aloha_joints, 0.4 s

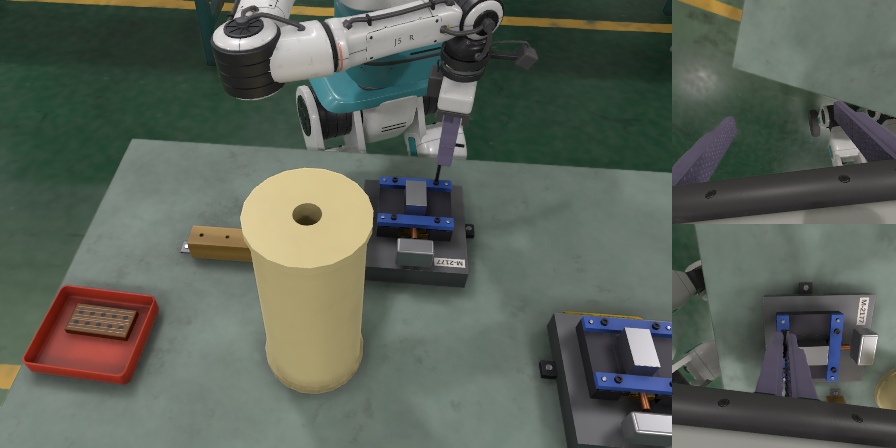R joints 91 29 -86 117 93 -94 34, 358 -73 145, 0 0 -100, 82 -57 0, 4. L joints -20 124 33 103 123 -91 29, 397 362 294, 0 0 -100, 0 -100 0, 128. Torso joints 289. Base. Camera 952 -484 790, -61 22 -76, 34 94 0
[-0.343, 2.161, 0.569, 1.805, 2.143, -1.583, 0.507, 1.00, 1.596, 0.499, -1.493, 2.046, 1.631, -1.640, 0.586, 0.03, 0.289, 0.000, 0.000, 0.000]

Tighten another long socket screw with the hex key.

[-0.344, 2.162, 0.569, 1.804, 2.143, -1.583, 0.506, 1.00, 1.591, 0.503, -1.488, 2.044, 1.633, -1.640, 0.527, 0.00, 0.289, 0.000, 0.000, 0.000]
